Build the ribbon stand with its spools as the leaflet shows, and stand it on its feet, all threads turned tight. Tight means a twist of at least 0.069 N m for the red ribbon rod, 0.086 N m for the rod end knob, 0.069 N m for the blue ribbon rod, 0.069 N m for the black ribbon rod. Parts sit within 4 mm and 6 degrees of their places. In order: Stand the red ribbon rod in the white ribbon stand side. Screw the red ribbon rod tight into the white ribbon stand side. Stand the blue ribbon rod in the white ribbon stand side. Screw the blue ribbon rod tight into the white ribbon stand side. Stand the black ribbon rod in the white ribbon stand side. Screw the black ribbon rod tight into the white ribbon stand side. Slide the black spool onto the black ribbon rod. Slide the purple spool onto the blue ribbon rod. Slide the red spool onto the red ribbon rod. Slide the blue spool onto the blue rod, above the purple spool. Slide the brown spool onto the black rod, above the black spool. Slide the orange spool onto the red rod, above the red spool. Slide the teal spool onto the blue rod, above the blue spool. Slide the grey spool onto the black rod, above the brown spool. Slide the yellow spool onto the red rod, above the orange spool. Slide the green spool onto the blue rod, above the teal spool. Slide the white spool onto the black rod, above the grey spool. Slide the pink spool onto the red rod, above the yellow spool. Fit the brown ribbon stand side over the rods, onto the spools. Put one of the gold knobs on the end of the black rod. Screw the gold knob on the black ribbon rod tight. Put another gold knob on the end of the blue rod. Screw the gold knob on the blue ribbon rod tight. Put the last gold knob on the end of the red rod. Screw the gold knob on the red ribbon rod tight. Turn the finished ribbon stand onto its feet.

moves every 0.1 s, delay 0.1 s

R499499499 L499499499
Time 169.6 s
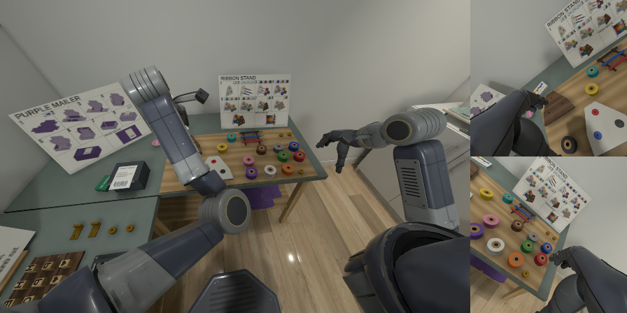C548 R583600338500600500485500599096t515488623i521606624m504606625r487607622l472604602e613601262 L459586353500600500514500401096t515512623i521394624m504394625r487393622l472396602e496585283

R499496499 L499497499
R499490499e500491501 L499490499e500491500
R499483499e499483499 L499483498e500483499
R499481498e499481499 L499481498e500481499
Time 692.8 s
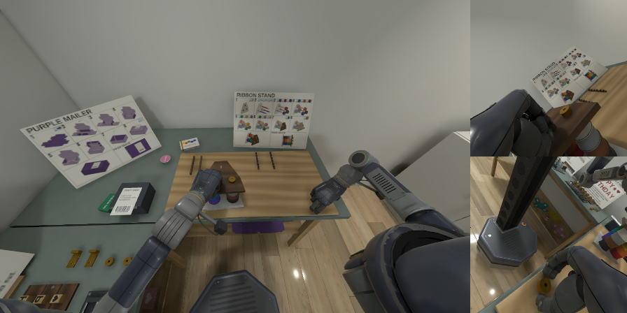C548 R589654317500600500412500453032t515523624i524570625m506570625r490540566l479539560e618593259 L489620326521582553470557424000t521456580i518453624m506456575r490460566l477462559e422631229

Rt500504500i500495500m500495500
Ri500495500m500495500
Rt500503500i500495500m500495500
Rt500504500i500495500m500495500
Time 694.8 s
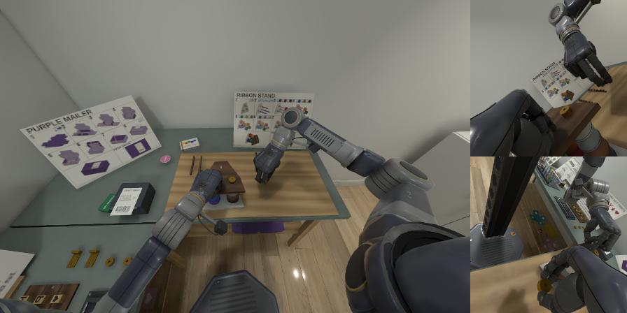C548 R529624334501600500427500432018t515528624i524561625m507561625r491541557l479541551e601582299 L489621326521582553470557424000t521456580i518453624m506456575r490460566l477462559e422631229

R443476514501493500500i499495498r499501499e451481535
R443475514501493500500r500502499e447480530
R443476514501494501500e443482525
R448484513500494501500e445486517
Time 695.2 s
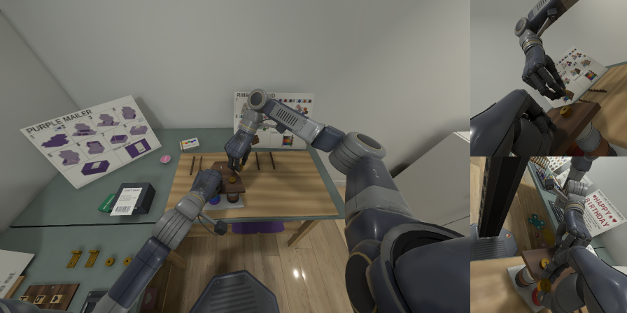C548 R504613341501600500434500425017t515529624i523561625m506561626r490542556l478542551e579573315 L489620325521582553470557424000t521456580i518453624m506456575r490460566l477462559e423631229

R458494510500495500500e451490511
R476508506501497500500e471499504
R492518502e490506500
R500514500
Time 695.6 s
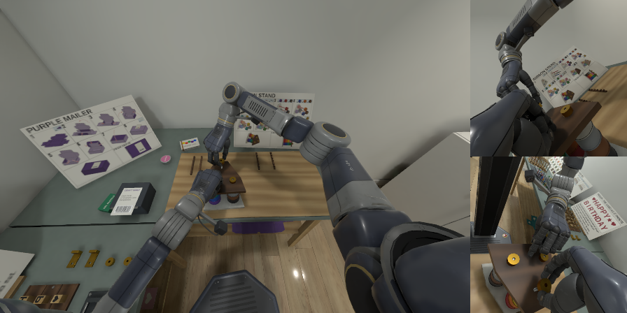C548 R489613345501600500439500421017t515529624i523561625m506561626r490543556l478542550e560569320 L489620325521582553470557424000t521456580i518453624m506456575r490460566l477462559e423631229

R502504499
hold
hold
hold
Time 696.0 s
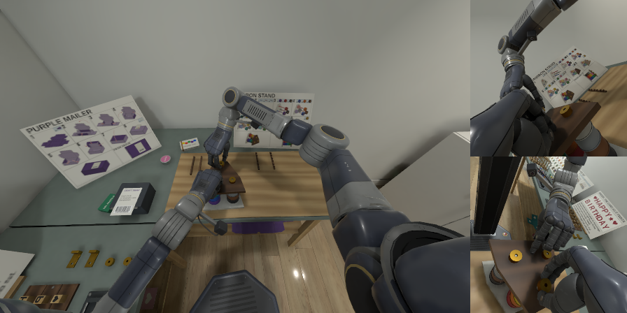C548 R489616345500600500439500421017t515529624i523561625m506561626r490543556l478542550e559571320 L489621325521582553470557424000t521456580i518453624m506456575r490460566l477462559e422631229

hold
hold
R501499498
hold
hold
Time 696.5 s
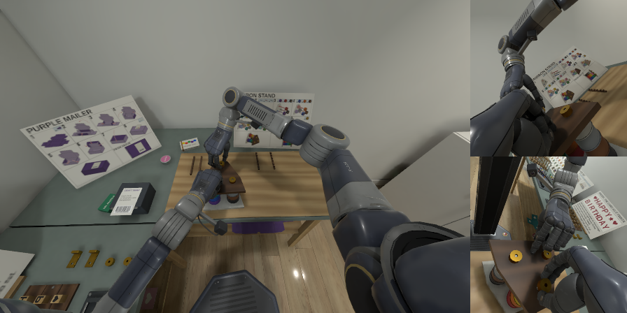C548 R489616345500600500439500421017t515529624i523561625m506561626r490543556l478542550e560571320 L489621325521582553470557424000t521456580i518453624m506456575r490460566l477462559e423631229

hold
L500501499
L500504499
L500506499
L500506498
